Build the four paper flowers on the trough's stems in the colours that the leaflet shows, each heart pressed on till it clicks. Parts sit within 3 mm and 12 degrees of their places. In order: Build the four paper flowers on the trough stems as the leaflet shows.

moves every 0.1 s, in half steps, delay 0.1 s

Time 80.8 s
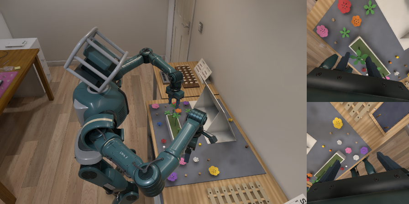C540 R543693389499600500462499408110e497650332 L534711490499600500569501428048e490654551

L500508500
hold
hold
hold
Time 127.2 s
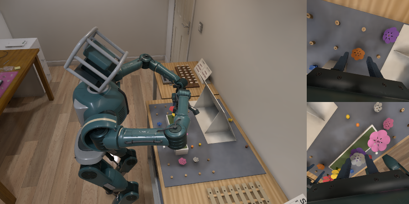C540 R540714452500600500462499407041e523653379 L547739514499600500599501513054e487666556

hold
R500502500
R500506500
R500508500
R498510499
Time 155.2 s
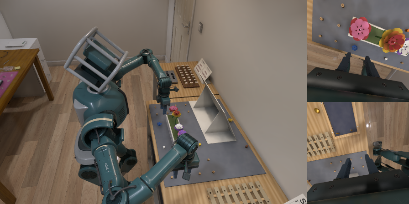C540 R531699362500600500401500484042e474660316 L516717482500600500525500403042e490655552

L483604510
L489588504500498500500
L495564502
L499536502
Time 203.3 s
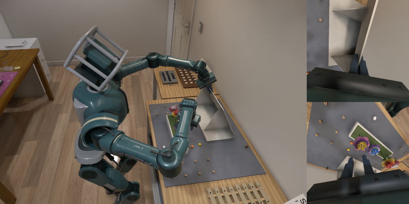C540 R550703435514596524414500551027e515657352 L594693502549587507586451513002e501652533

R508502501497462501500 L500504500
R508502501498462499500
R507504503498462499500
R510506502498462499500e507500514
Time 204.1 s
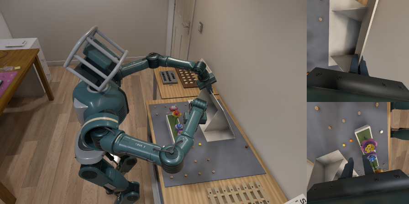C540 R554705436499597524400499498027e517659357 L594693502549587507586451514002e501652533

R509512504498462499500
R510514502498462499500
R510518502498462499500
R508520501498462499500
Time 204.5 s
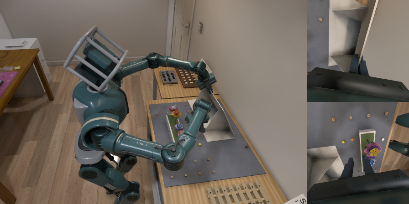C540 R556707437493597522405500470027e519661361 L594693502549587507586451514002e501652533

R508526501498462499500
R510530502498462499500
R510534502498462499500
R510540502498462499500
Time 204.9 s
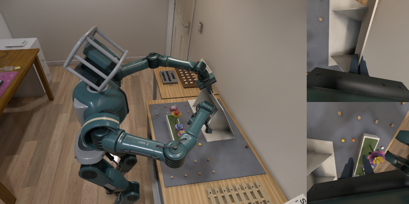C540 R557713437487597518417499445027e521664365 L594693502549587507586451514002e501652533

R510556502499462497500
R510570502499464497500
R507586503498470499500
R505590502498480499500
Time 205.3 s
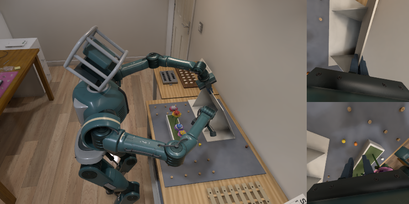C540 R559726437484598514434499425027e522669370 L594693502549587507586451514002e501652533

R502574501501488498500
R501550498
R502528501
R500516500
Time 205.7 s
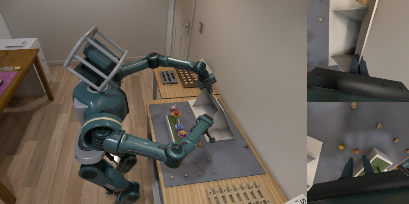C540 R560739437483598512440500420027e522676373 L594693502549587507586451514002e501652533

hold
hold
hold
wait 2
R501512503 L500502500500500500521
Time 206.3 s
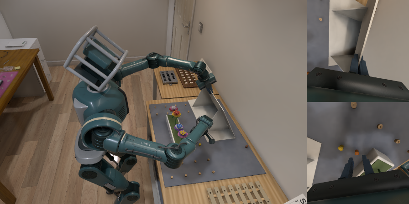C540 R560741438483598512440500420027e522677373 L594693502549587507586451514002e501652533

R499524502
R499528502497500501500
R500522500
R500514500
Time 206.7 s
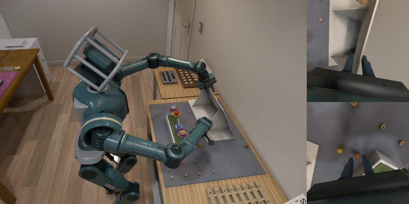C540 R560745438483598512440499420027e522679374 L594694501549587507586451514023e501653533

R500508500
R500502500
hold
R500500500500500500473
hold
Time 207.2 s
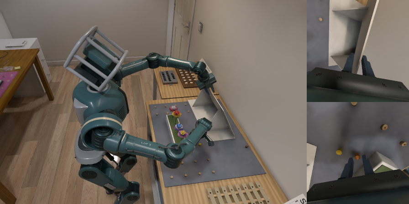C540 R560746438483598511440499420027e522679374 L594694502549587507586451514023e501653533

hold
hold
hold
hold
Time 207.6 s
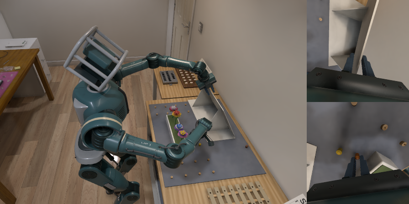C540 R560746438483598511440499420013e522679375 L594694502549587507586451514023e501653533

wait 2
R500484500 L494488499500500500506
R500466500 L486472498
R500438500 L471448496
R498416499 L460436495
R497400501500498500500e505446494 L447440507500502504500
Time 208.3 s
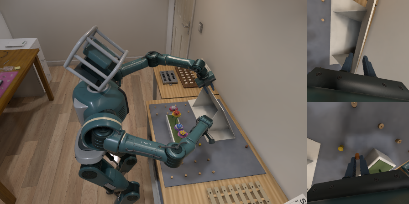C540 R560740438483598511440499420013e522676374 L591688501549587507586450514029e499650535

R491398505500494500500 L434452521499504508500
R482404512500486500500 L421470539499508513500
R469416519500480500500 L414484551498510514500
R459440528500472500500 L411496557499512517500e443496569
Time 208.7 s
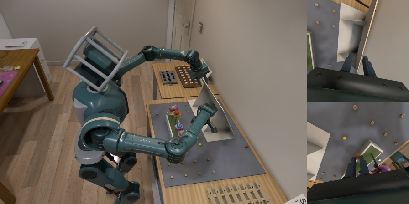C540 R558719439483598511444499417013e523666372 L578678505545589506588454511029e492645545

R450464533499466502500 L410502558499512517500
R447482535499464502500 L410506558498512519500
R447494535499464502500 L411510561498512519500
R450502534502464501500 L411510561500512520500
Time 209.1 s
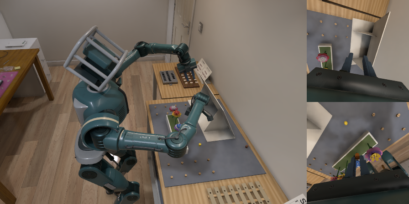C540 R550710444481598507461499408013e523662376 L562677516537593502593463505029e480645559

R454506530502468501500 L411512561501512518500
R467510520500478500500 L412512559501512518500
R481514513500486500500 L411514561501512518500
R491514505 L412514559501512518500
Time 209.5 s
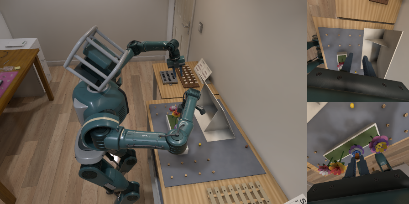C540 R539711451479598502485499401013e524662380 L541679530524597499597476496029e467649569

R497510501 L412514559503512519500
R500506500 L412514559503512519500
L412514559503512519500
L414514556501512518500
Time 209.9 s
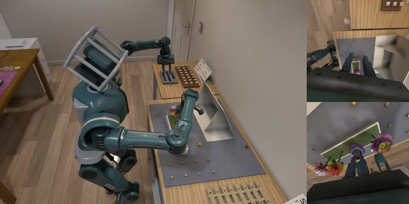C540 R538713452479598502488500401013e524663380 L523682542512599499598488487029e453653575

L420512552502510516500
L441510539503508512500
L462506527503504508500
L482504512500502504500
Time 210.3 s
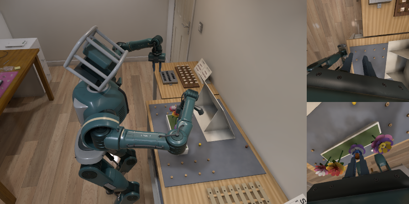C540 R538713452479598502488500401013e524664380 L507684553502600500598498480029e441657578

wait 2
L500500500
hold
R500504500
R500506500
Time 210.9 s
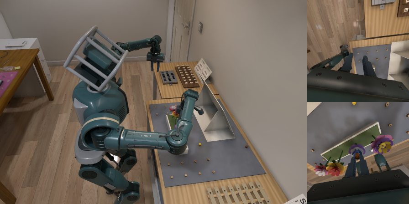C540 R538713452479598502488499401013e524663380 L505685554500600500598500479029e439658579

R500508500
R500510500
R500510500
R500508500
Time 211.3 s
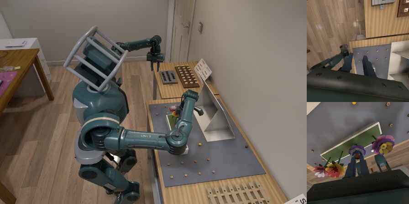C540 R538715452479598502488500401013e524664380 L505685554500600500598500479029e439658579

R500506500
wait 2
R500504500
R500510500
R500512500
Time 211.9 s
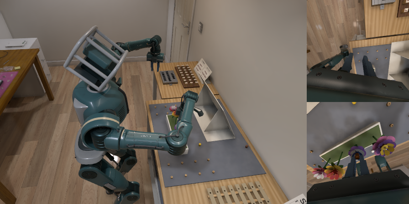C540 R538716452479598502488500401013e524665380 L505685554500600500598500479029e439658579

R500514500
hold
R500514500
hold
hold
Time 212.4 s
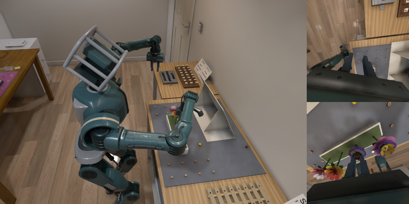C540 R538716452479598502488500401014e524665380 L504685554500600500598500479029e439658579

R500506500
R500500500500500500510
R500500500500500500508
hold
hold
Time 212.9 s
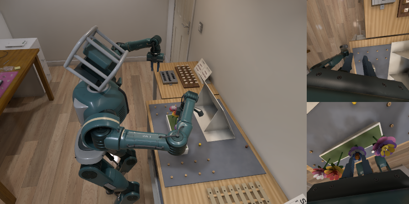C540 R538716452479598502488499401021e524665380 L505685554500600500598500479029e439658579

R500496500
R500486500
R503474499
R518472495499500497500
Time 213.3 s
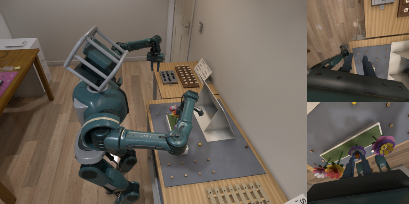C540 R538715452479598502488500401022e524664380 L505685554500600500598500479029e439658579

R538480489498500495505
R561500481498500490500
R579524474499500487500
R587544473498500484500
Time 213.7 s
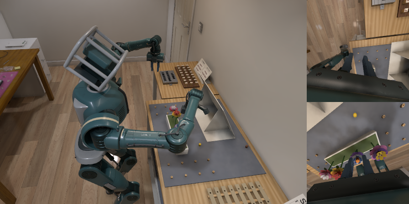C540 R548712449484599501488499401027e524662381 L505685554500600500598500479029e439658579

R587556473498500484500
R579564476498500486500
R573572478499500487500
R563578482499500488500
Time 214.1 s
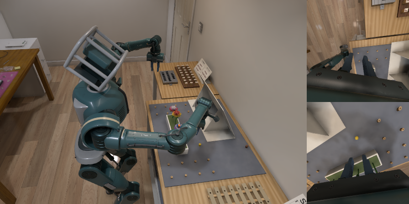C540 R565724444494600500488499401027e524666382 L505685554500600500598500479029e439658579

R549580485500500491500
R528566491
R512546497500500496500
R502526501
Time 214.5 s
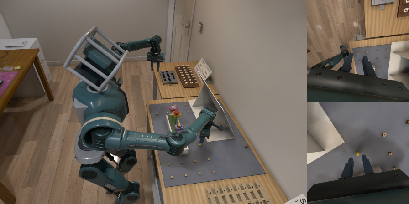C540 R573738441499600500488499401027e524673386 L505685554500600500598500479029e439658579

R500514500
R500506500
R500504500
hold
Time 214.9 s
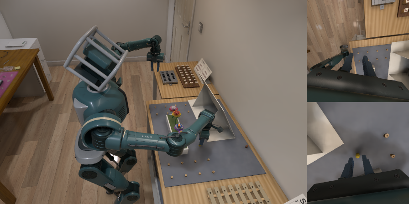C540 R573741441500600499488499401027e524675386 L505685554500600500598500479029e439658579

hold
hold
R500512500
R497522501
R497526501
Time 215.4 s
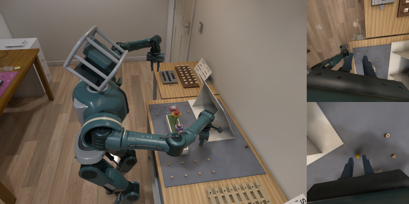C540 R573743441500600499488499401027e524675386 L505685554500600500598500479029e439658579

R500522500
R500516500
R500508500
hold
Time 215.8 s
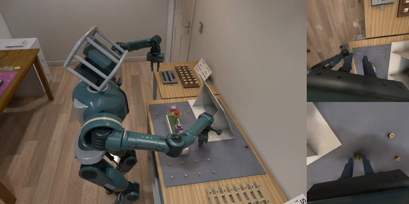C540 R573747441500600499488499401027e523677387 L505685554500600500598500479029e439658579

R500500500500500500473
hold
hold
hold
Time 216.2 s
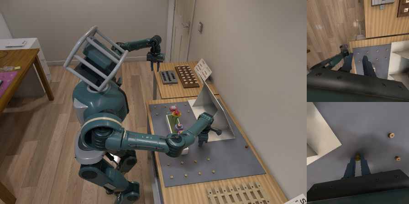C540 R573747441500600499488499401015e523678387 L505685554500600500598500479029e439658579

hold
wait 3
R500484500
R499466502
R498438505
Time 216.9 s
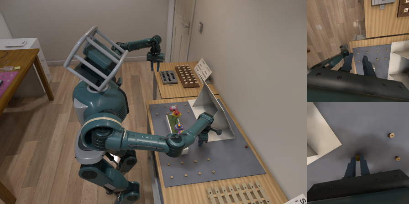C540 R573746441500600499488499401014e524677387 L505685554500600500598500479029e439658579

R491418509
R482404520
R473406532
R464412545
